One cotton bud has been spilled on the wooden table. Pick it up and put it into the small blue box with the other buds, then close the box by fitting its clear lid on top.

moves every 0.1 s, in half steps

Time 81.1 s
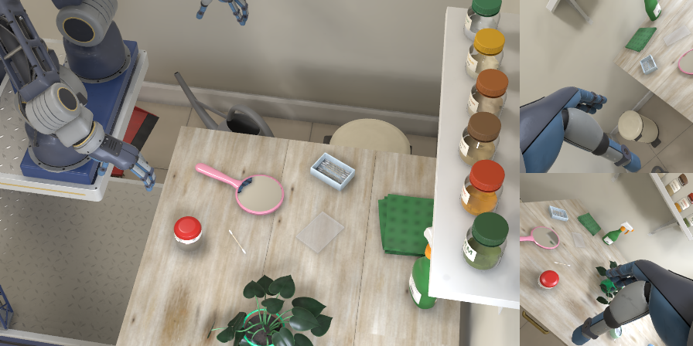C553 R430833503500600500599500483081t513490603i518589604m503590605r489590602e365752566 L473836617500600500401500517081t513510603i518411604m503411605r489410602e377752632

R498498501 L498498501
Rm500499500
Ri498500500m500484499r500491501
Ri496500500m500463488r500464495
Ri496500500m501453468r502447472
Ri497500500m502466463r502458456
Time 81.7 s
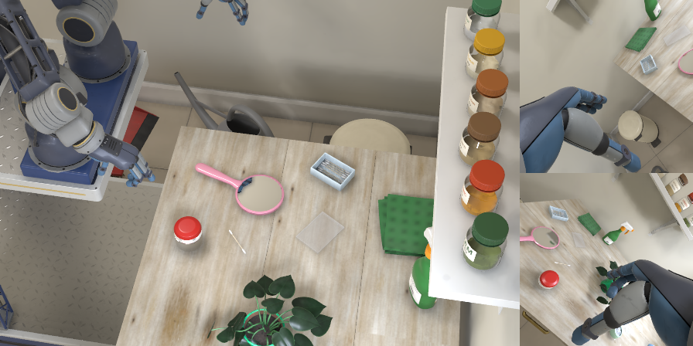C553 R430833503500600500599500483064t513490603i514589604m504544584r490542586e365752566 L474836617500600500401500517081t513510603i518411604m503411605r489410602e377752632

Rr502482465
Rr501497483
Rm500499495r500499494
Rt500501500i500499500m500500496r500500495
R509508502500498500500t500508501i500491500
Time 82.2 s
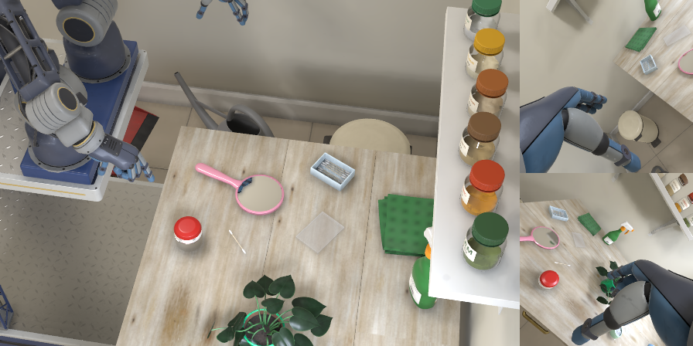C553 R431833503500600500599500483059t513491603i513587604m505537563r491533557e365752566 L473836617500600500401500517081t513510603i518411604m503411605r489410602e377752632

R526522505500494500500t500512496i500486493
R543536507500490500500t500514490i500485487
R556544508500486500500t500512487i500489488
R565552511500480500500t500511490i500492494
R574558511499476498500t500504495i500497498
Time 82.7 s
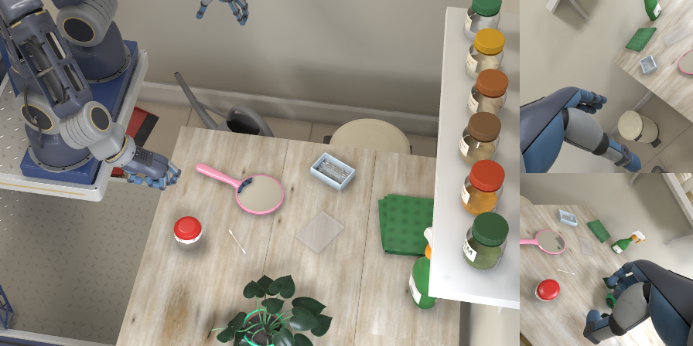C553 R445845505499600500600501497028t513511591i513566592m505537563r491534556e378750556 L474836617500600500402500517081t513510603i518411604m503411605r489410602e377752632

R578562512499472498500t500503498i500497500
R578562512499470498500t500503499i500498499
R576564512499468498500t500507499i501494499m500500498r500500498
R576564512499468498500t500503500i500497500m500500499r500500499
R574566513500468500500t500499500i500501500m500500501r500500501
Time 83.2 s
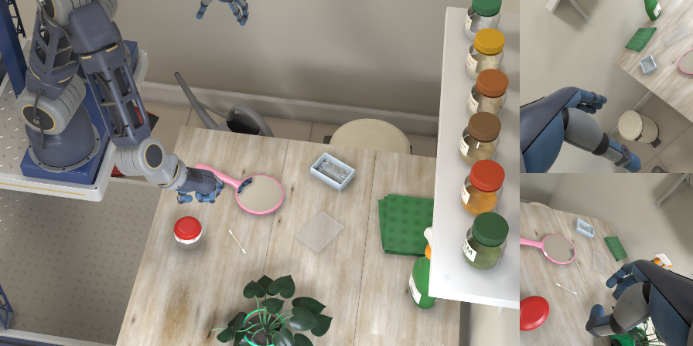C553 R467863509500600500597500525021t513516590i514562591m505537562r491534554e411755545 L474836617500600500401500517081t513510603i518411604m503411605r489410602e377752632

R570568512500468500500m500500501r500500501
R565572511499472498500
R558576509499474498500
R543576507500478500500
R528574505500484500500
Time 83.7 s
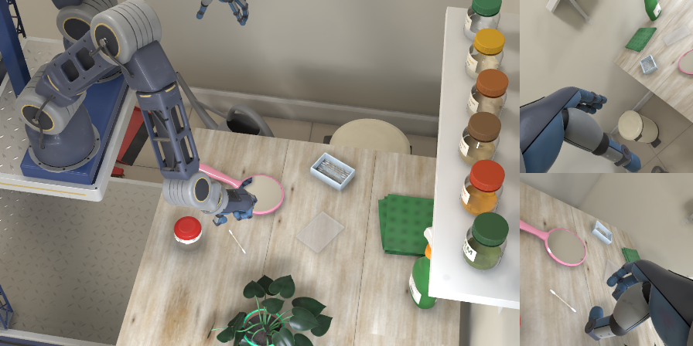C553 R483884511499600500588501548024t513514590i514564591m505537562r491534555e435769536 L474836617500600500402500517081t513510603i518411604m503411605r489410602e377752632

R513564503499490498500
R502552501
R498530501
R498512501
hold
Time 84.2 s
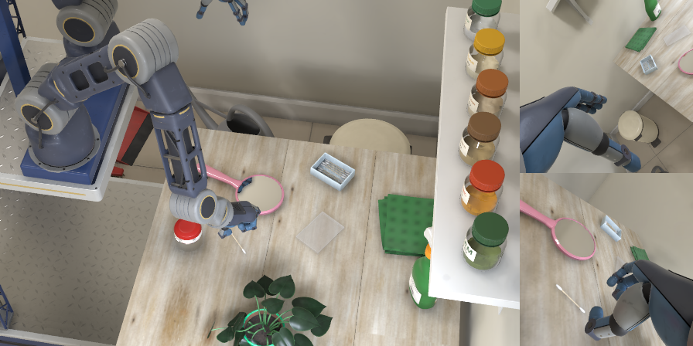C553 R484894511500600500586500551024t513514590i514564591m505537562r491534555e443777531 L474836617500600500401500517081t513510603i518411604m503411605r489410602e377752632

hold
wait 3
R498496501
hold
R496496501
hold
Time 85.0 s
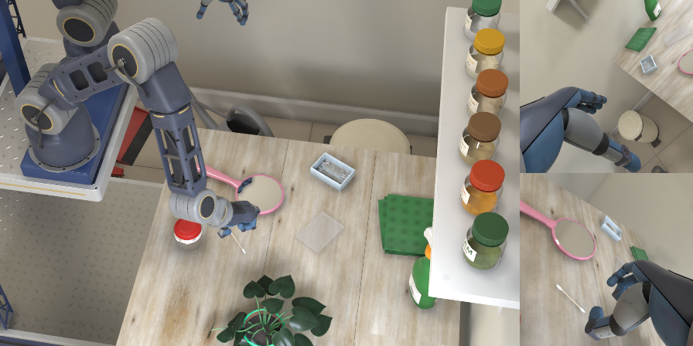C553 R483893511500600500586500551024t513514590i514564591m505537562r491534555e442777531 L474836617500600500402499517081t513510603i518411604m503411605r489410602e377752632

R498498501
R498502501t501506500i500496500
R497514505t501510500
R496530507i500496500
R496542507t501504500i501496500
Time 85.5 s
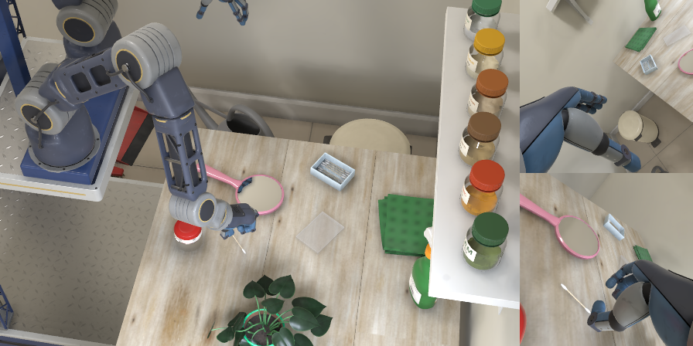C553 R483898512500600500586500551013t514522590i514560591m505537562r491534555e444779530 L474836617500600500401500517081t513510603i518411604m503411605r489410602e377752632

R494546508t500499500i500496500
R496546507t500499500i500496501
R495544505t500501500
R497538503t500501499i500497499
R499530502t501509497i502490496m500500498r500500498
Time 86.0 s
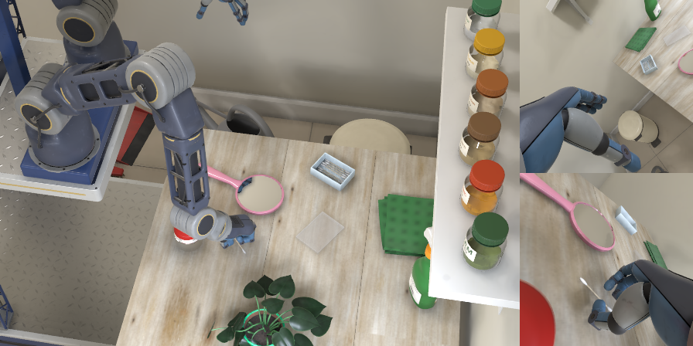C553 R482910513500600500586500551010t514523590i515555591m505537562r491534555e450788526 L474836617500600500402500517081t513510603i518411604m503411605r489410602e377752632

R500520500t501503499i501496498m500500499r500500499
R498514501t501507498i501493498m500500498r500500498
Rt500496502i499505502m500500501r500500501
hold
Rt499494502i498508503
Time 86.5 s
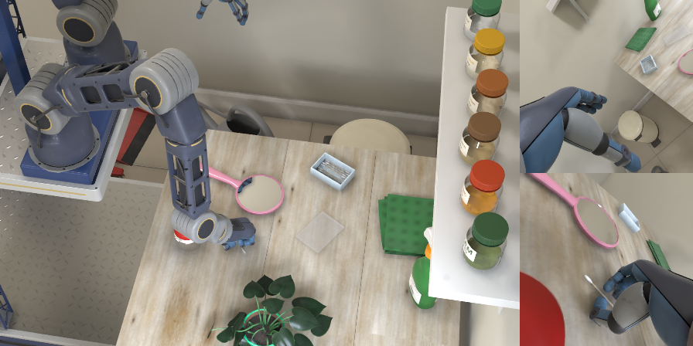C553 R483912513500600500586500551006t515526589i515552590m505537562r491534555e451790525 L474836617500600500401500517081t513510603i518411604m503411605r489410602e377752632

Rt500495502i499506503m500500501r500500501
Rt500502501i500498502
hold
Ri500496501
Rt500503500i500496501
Rt500503500i500496501
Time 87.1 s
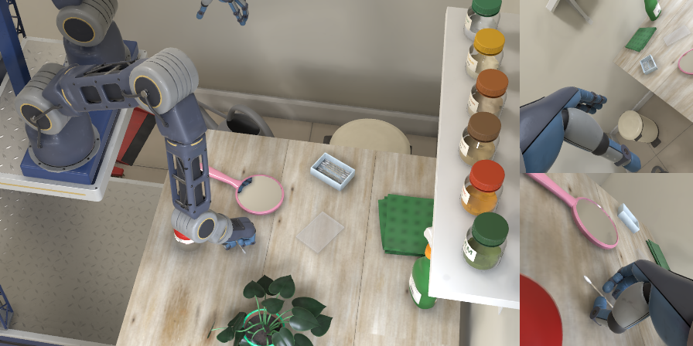C553 R483912513500600500586500551003t515527590i515550591m505536562r491534556e451790525 L474836617499600500401499517081t513510603i518411604m503411605r489410602e377751632

Ri501496501
Rt500503500i501496501
Rt500503500i500496500
Rt500503500i500496500
Rt500503500
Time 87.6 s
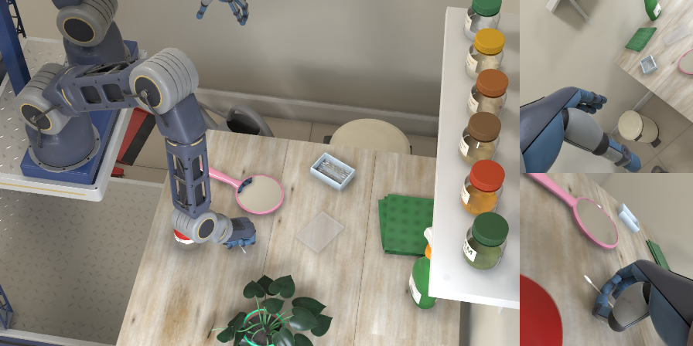C553 R483912513500600500586500551000t515531590i516545591m505536562r491534556e451790525 L474836617500600500401500517081t513510603i518411604m503411605r489410602e377752632

Rt500499500i500500501
Rt500502499i500498499m500500498r500500498
Rt500503498m500500497
Ri501497499r500500497
Rm500500497
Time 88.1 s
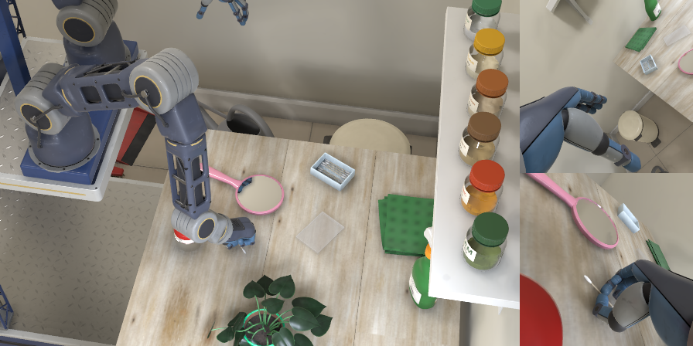C553 R483912513500600500586500551000t515532590i516544591m505537560r491534553e451790525 L474836617500600500401499517081t513510603i518411604m503411605r489410602e377752632

Rr500500498
Ri500497499m500500497r500500498
Rr500500498
R496494501
R496486499t501503499m500500498r500501498
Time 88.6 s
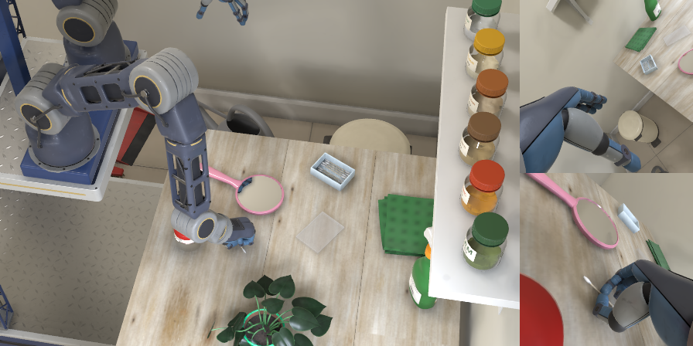C553 R483912513500600500586500551000t514532590i516544591m505537556r492534550e451790525 L474836617500600500401500517081t513510603i518411604m503411605r489410602e377752632

R498480501
R498476501
R498470501
R500462500500498500500
R503452503501496502500
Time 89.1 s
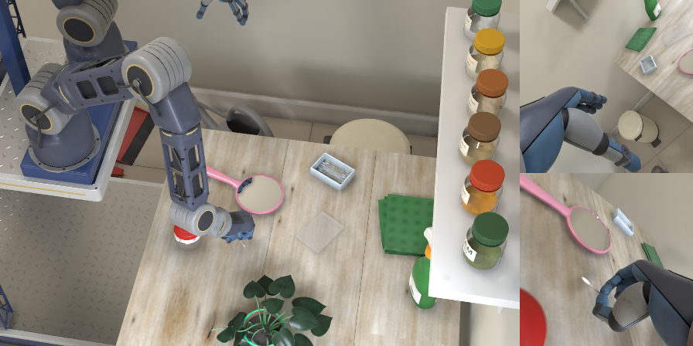C553 R482905513500600500586500551000t515532590i516544591m505537555r491535549e448784527 L474836617500600500401500517081t513510603i518411604m503411605r489410602e377752632

R509442510502496501500
R528442526502492501500
R546450539503490503500
R562468553505488503500
R571484562505486503500e528512540
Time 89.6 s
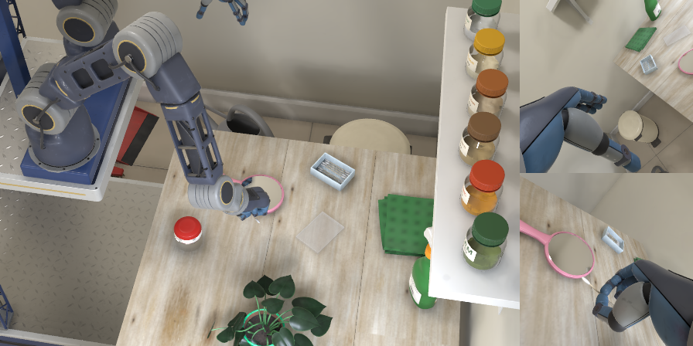C553 R492892521498600503582500558000t515532590i516544591m505537555r491535549e445777536 L474836617500600500401500517081t513510603i518411604m503411605r489410602e377752632

R574498565505486505500
R576502566505484505500
R576504564505484503500
R574502565505484503500
R574502565505486503500
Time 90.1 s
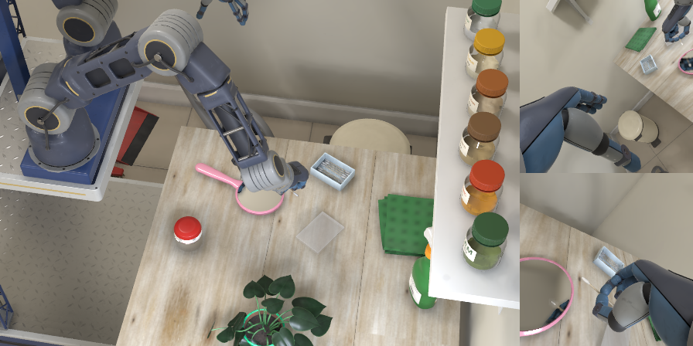C553 R513893539493600507572501569000t515532590i516544591m505537555r491535549e455785545 L474836617500600500401500517081t513510603i518411604m503411605r489410602e377751632

R576502564505486503500
R573502561503486503500
R568502560503488503500e534550532
R560502554504492501500e529548529
R551502544502494499500i501496498m500501499r500501499
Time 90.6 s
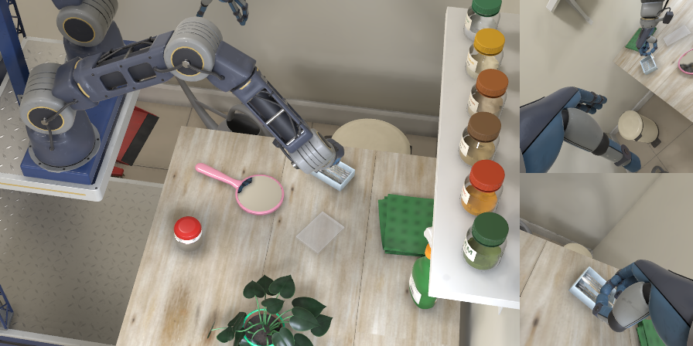C553 R532894556488599509564501577000t515532590i516544591m505537555r491535549e464798553 L474836617500600500402500517081t513510603i518411604m503411605r489410602e377752632

R541500535502496499500
R528500526
R514500513500498500500
hold
hold
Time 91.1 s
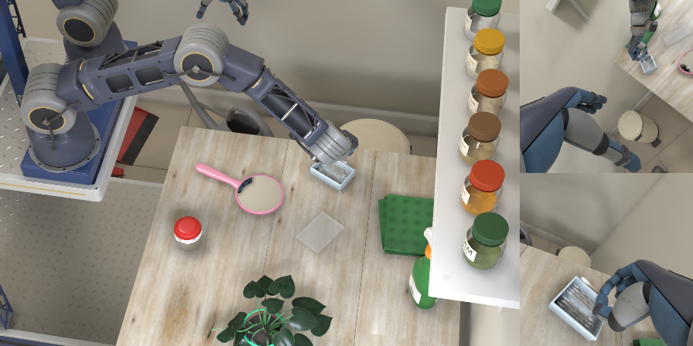C553 R539894561487599509561501579000t515532590i516544591m505538554r491536548e467804556 L474836617500600500401500517081t513510603i518411604m503411605r489410602e377752632

R498500501
R498512501
R498526501
R500534500
R501538502
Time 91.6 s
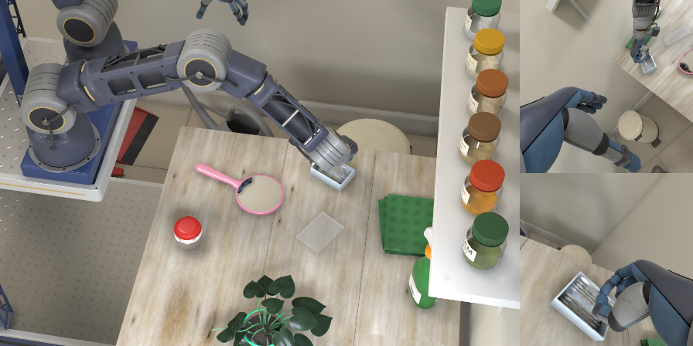C553 R539901562488599509562500579000t515532590i516544591m505538554r491536548e468807555 L474836617500600500402500517081t513510603i518411604m503411605r489410602e377752632

R498534501
R498528499
R498522499
R498514501
R498506501
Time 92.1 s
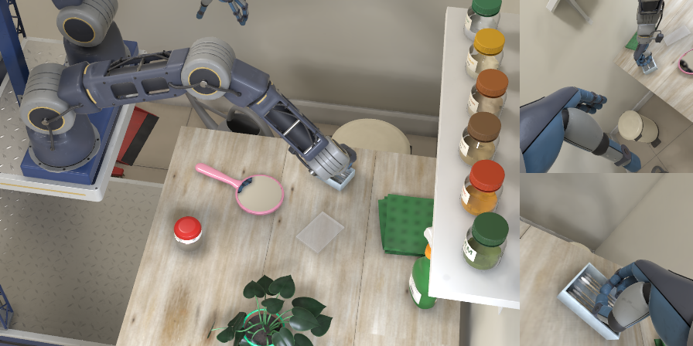C553 R539907562488599509562500579000t515532590i516544591m505538554r491536548e470812554 L474836617500600500402500517081t513510603i518411604m503411605r489410602e377752632

hold
hold
R498496501t500502499i500497498
R498492501t500501500i500499500
R500484500t500499500i500501500
R498476501t500497500i500503500
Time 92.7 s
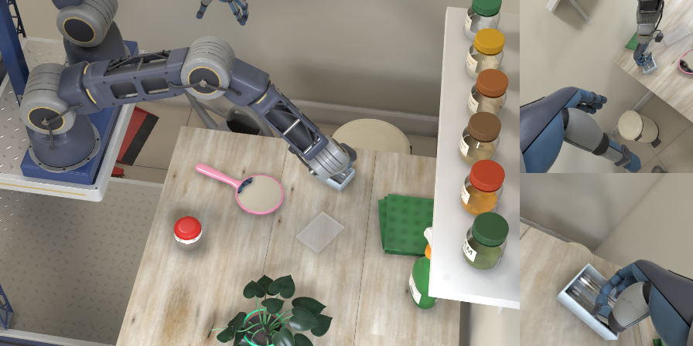C553 R539906562488599509562500579000t515532590i516544591m505538554r491536548e469811554 L474836617500600500401500517081t513510603i518411604m503411605r489410602e377752632

R498464501500504500500t500494500i500506500
R497456497500510500500i499509500m500499504r500499503
R494456485498520501500m500499506r500498505e484458511
R493462473496530499500m500499506r500498505e480454512
R491472467496536499500m500500504r500499504e481458505
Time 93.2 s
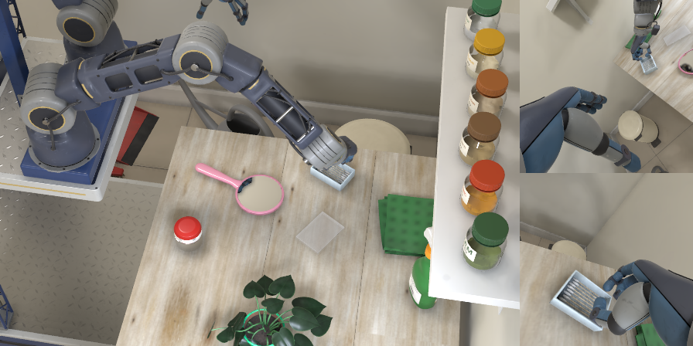C553 R538896558489599510572501569007t515526590i515553591m505536559r492534552e466801556 L474836617500600500401499517081t513510603i518411604m503411605r489410602e377752632

R488484464496536499500m500500503r500500503e482464501
R488492464496536499500t500499500e485472500
R489496466496536499500e486476502
R489498468496538501500e488480503
R492498469496538501500e489482505
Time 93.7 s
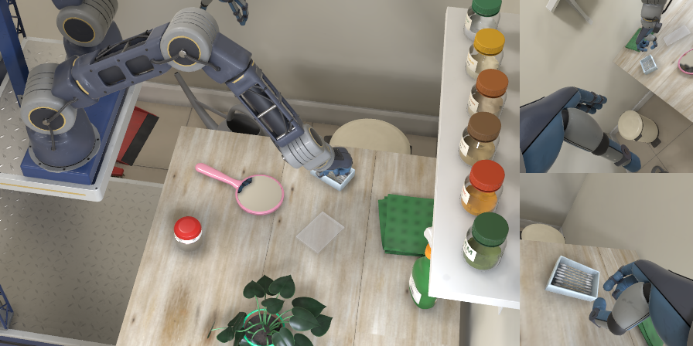C553 R536894549493599509592503540008t515525590i515554591m505536562r491534555e461793556 L474836617499600500401499517081t513510603i518411604m503411605r489410602e377752632

R492498469496536499500e491484506
R490500470496536499500
R490500472496536499500
R490500472496536499500
R490498472496536499500
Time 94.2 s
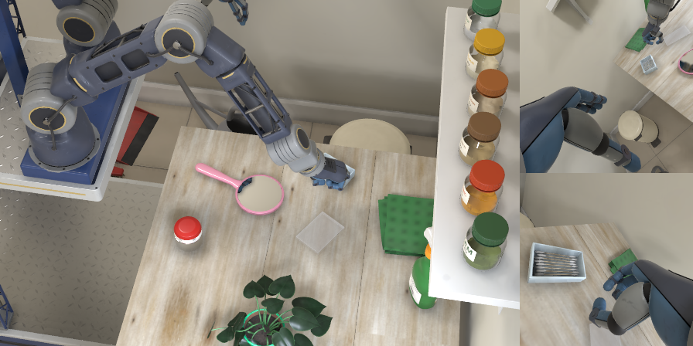C553 R534894541496600508600504506008t515525590i515554591m505536562r491534555e459789557 L474836617499600500402499517081t513510603i518411604m503411605r489410602e377751632

R492498471496536499500
R492500471496536499500
R490500472496536499500
R490500470496538499500
R492500469496538499500
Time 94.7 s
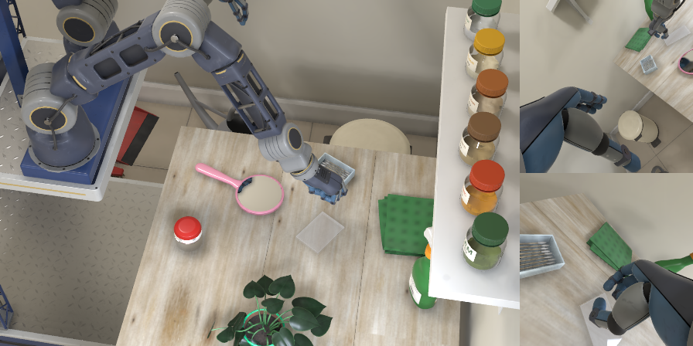C553 R532895532499600505596502472008t515525590i515554591m505536562r491534555e458788560 L474836617500600500401499517081t513510603i518411604m503411605r489410602e377751632

R491500467496536501500
R488500464496536501500
R487502460496536499500
R488508464496534499500
R491514467496530499500
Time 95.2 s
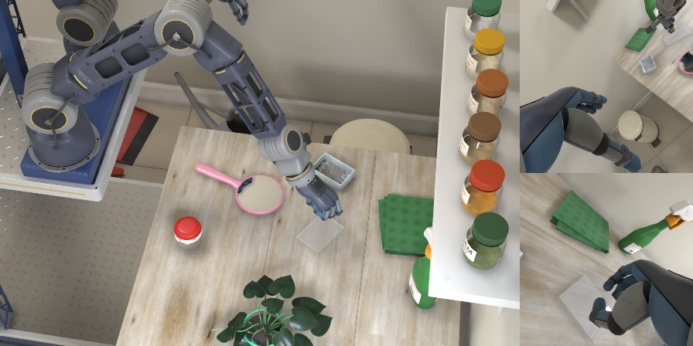C553 R529896523500600502581501441008t515525590i515554591m505536562r491534555e459789561 L474836617500600500401500517081t513510603i518411604m503411605r489410602e377751632

R494518477496524499500
R497512488498514501500
hold
hold
hold
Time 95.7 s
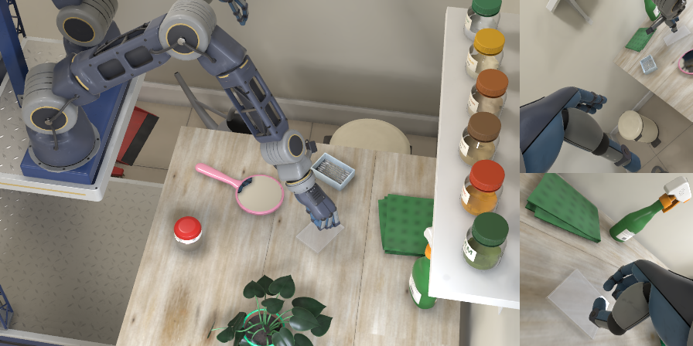C553 R529899519500600500573500432008t515525590i515554591m505536562r491534555e460792562 L474836617500600500402500517081t513510603i518411604m503411605r489410602e377751632

hold
Rt500497504i499504505m500500504
Rt500488511i500515512m499505519
Rt500475514i502527513m499525537
Rt499472509i504528507m499546536
Rt499477502i504516501m501546521
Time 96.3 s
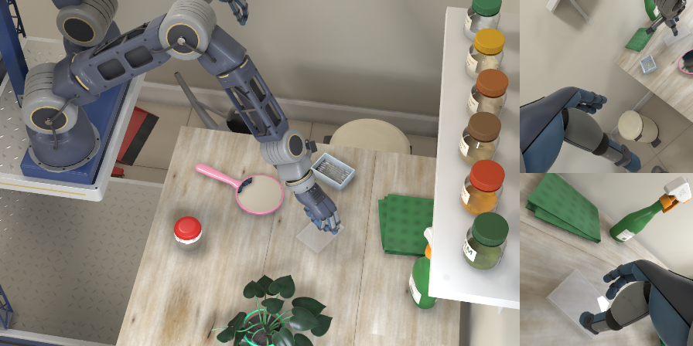C553 R529899519500600500573500432056t515502605i516581606m504559600r491534555e460792562 L474836617500600500402500517081t513510603i518411604m503411605r489410602e377751632

Rt498488499i504508499m502528505
Rt499495499m501513500
hold
Ri500503499
R498500501
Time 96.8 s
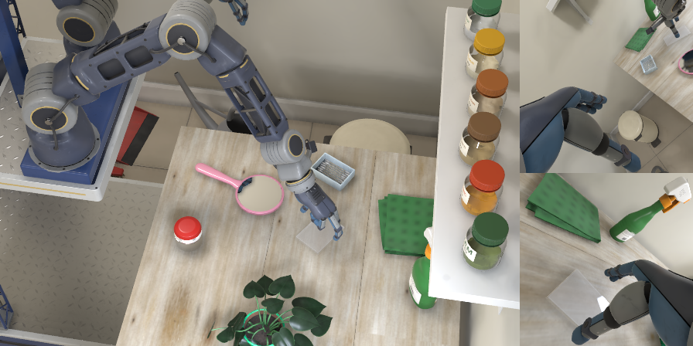C553 R529899519500600500573500432081t513490603i520588605m505589605r491534555e460792562 L474836617500600500402500517081t513510603i518411604m503411605r489410602e377751632

R498512501
R500526500
R501534502
R500534500
R498526501
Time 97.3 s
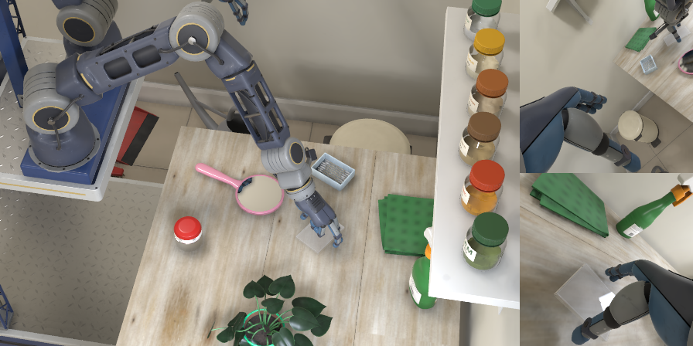C553 R529907519500600500574500432081t513490603i520589604m505589605r491534555e464799567 L474836617500600500402500517081t513510603i518411604m503411605r489410602e377751632

R498518501
hold
hold
hold
Rt500505501i500495501m500494500
Rt500511501i500488501m500488500
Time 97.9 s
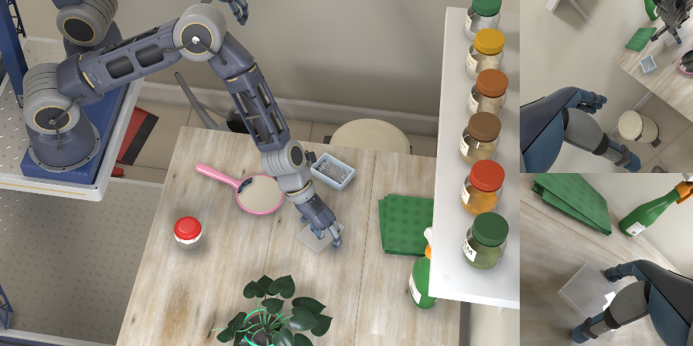C553 R529908519500600500574500432080t513493604i520586605m505586605r491534555e465802570 L474836617500600500401500517081t513510603i518411604m503411605r489410602e377751632

Rt500515501i500487501m500488500
Rt499512500i500489500m500488500
Rt499511500i500490500m500488500
Rt500508500i500497500m500497500r500500499
R498500501t502520500i499494501m500494500r500500498
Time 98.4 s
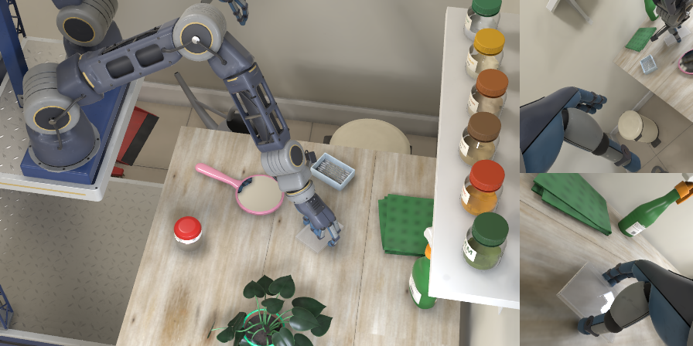C553 R529908519500600500574500432062t512501604i520576605m505576605r491534555e465802570 L474836617500600500401500517081t513510603i518411604m503411605r489410602e377751632

Rt502529498i499490500m500490499r500500497
Ri499488500
Rt501527497i499485499m500487498r500500498
Rr500500498
Ri499486500r500500498
hold
R498496501r500500498
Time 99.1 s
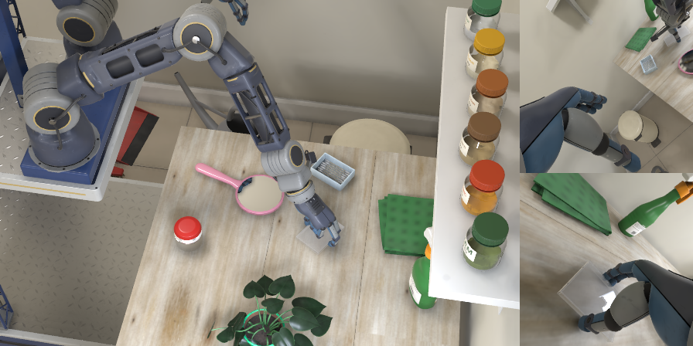C553 R529908519500600500573500432060t513503605i520576605m505576605r492534550e465802570 L474836617500600500402499517081t513510603i518411604m503411605r489410602e377751632

R498486501
R498472501500498500500
R499458504499488498500r500501498
R501454510499474496500
R501458518497466497500e490490538
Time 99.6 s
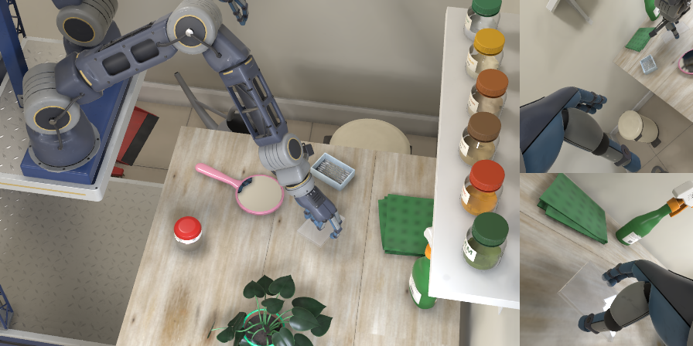C553 R529901520501600500580499440060t513503605i520576606m505576605r491535548e463797572 L474836617500600500401500517081t513510603i518411604m503411605r489410602e377751632

R502468524498464499500e491494529
R504476528499464498500r500501499e495500526
R505484532499464496500e497504526
R505490532497464497500
R503494532497464497500
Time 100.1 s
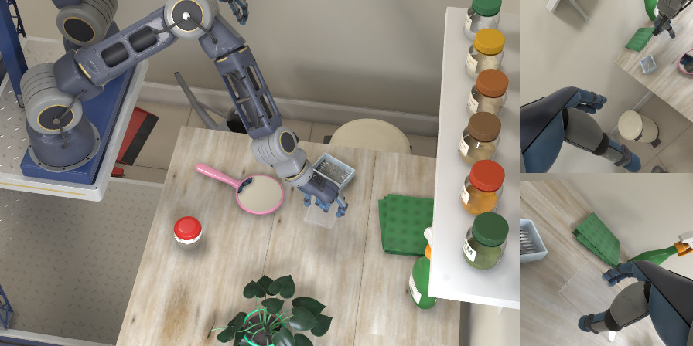C553 R531895528504600498595496470060t513503605i519576606m505576605r491536547e461797579 L474836617500600500401500517081t513510603i518411604m503411605r489410602e377751632

R504496530499464496500
R504498530499464496500
R504498528499464496500
R504498530499464496500
R504498528499464498500
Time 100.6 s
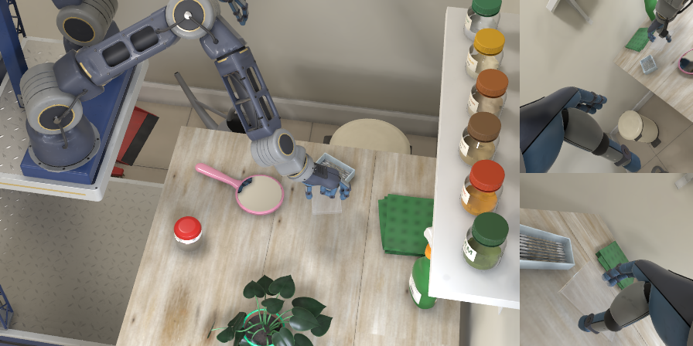C553 R532895536508600499600492504060t513503605i519576606m505576605r491536546e462799580 L474836617500600500401500517081t513510603i518411604m503411605r489410602e377751632

R504500528499464498500
R504498530499464496500
R504498530497464497500
R504498530497464497500
R504498530499464496500
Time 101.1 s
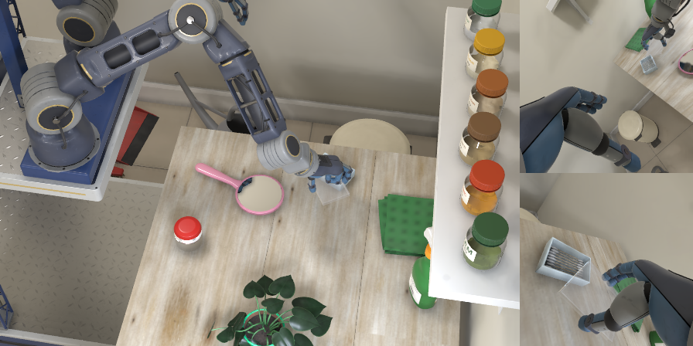C553 R534895544510599500592491537060t513503605i519576606m505576605r491536546e463800578 L474836617500600500401500517081t513510603i518411604m503411605r489410602e377751632

R505498532499464496500
R503498532499464498500
R504498536499464498500
R506498538499466496500
R507500540499466496500
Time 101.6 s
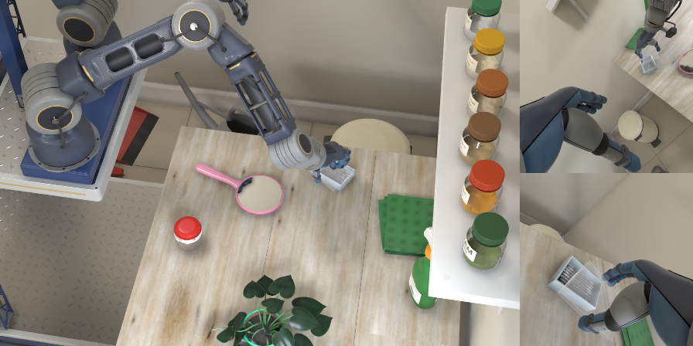C553 R536895554513599502574489566060t513503605i519576606m505576605r491536546e465802576 L474836617500600500401500517081t513510603i518411604m503411605r489410602e377751632

R507502542499468498500
R505508532498478499500e507520511
R501512520499490498500
R501506510499496498500
R499500504500498500500
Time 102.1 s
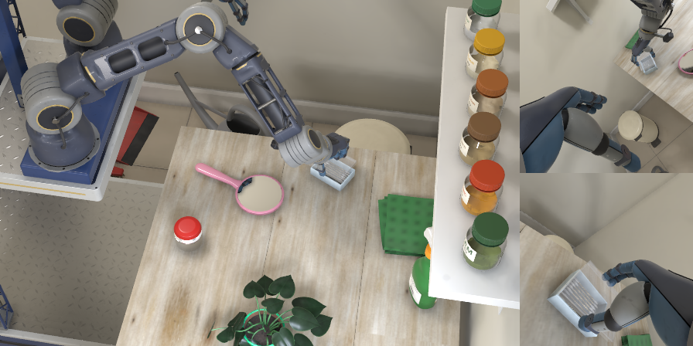C553 R537897561514599503561489578060t513503605i519576606m505576605r491536546e466806578 L474836617500600500402500517081t513510603i518411604m503411605r489410602e377751632

hold
hold
R498508499502502499500
R498516499
R498516499502500499500
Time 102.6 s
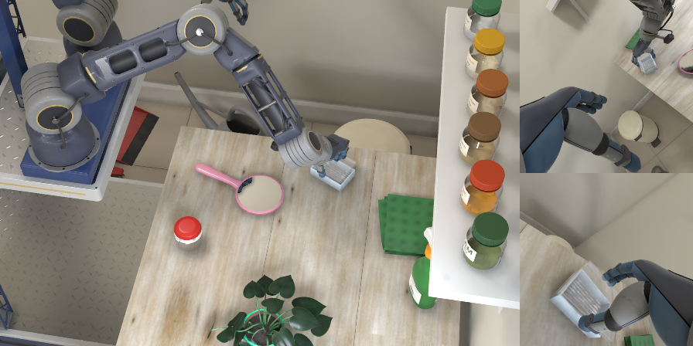C553 R537900561514599504562488578060t513503605i520576606m505576605r491536546e467807577 L474836617500600500401499517081t513510603i518411604m503411605r489410602e377751632

R498510501
R498508501
R498506501
R500502500
R502498501
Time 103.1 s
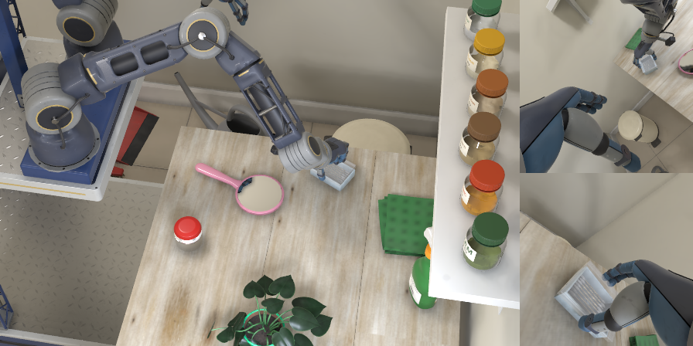C553 R537902561514599505561487578060t513503605i519576606m505576605r491536546e467809577 L474836617500600500402500517081t513510603i518411604m503411605r489410602e377751632

R504498501
R504498501501500502500
R502502501498500507500
R502504501497500513500
R502504501496500516500
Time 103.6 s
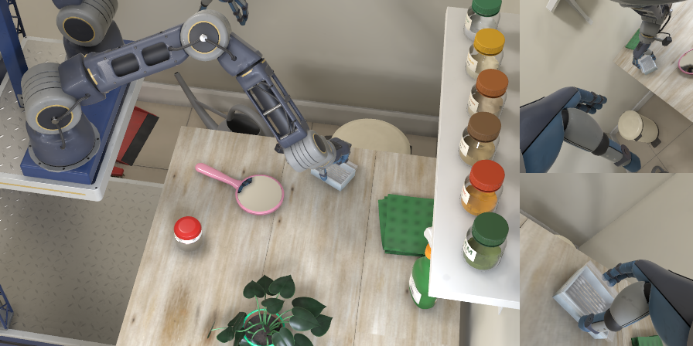C553 R538903562509600504562492578060t513503605i520576606m505576605r491536546e468811577 L474836617500600500401500517081t513510603i518411604m503411605r489410602e377751632

R502504499496500516500
R501506502497500511500
R498506501
R498506501
R498508501
